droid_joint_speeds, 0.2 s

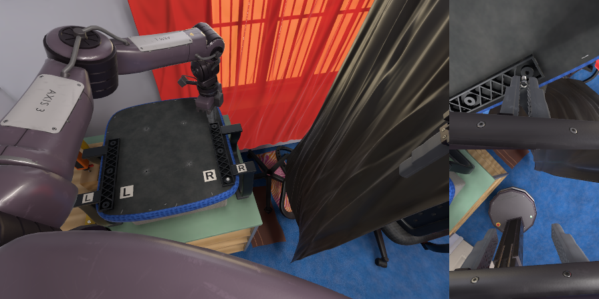R joints 5 141 35 131 -68 60 -12, 324 -219 606, 0 0 -100, -17 -99 0, 69. L joints 92 25 -111 56 -73 16 28, 614 217 297, -1 -5 -100, 100 -9 -1, 10. Torso joints 927. Base. Head 17 55. Camera 126 20 847, 54 17 -82, 29 -96 0

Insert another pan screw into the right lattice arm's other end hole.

[0.01, -0.01, 0.00, 0.01, 0.00, 0.01, 0.01, 0.37, -0.02, -0.11, -0.01, -0.14, 0.01, 0.02, -0.04, 0.94, 0.000, 0.000, 0.000, 0.00, 0.00, 0.00]
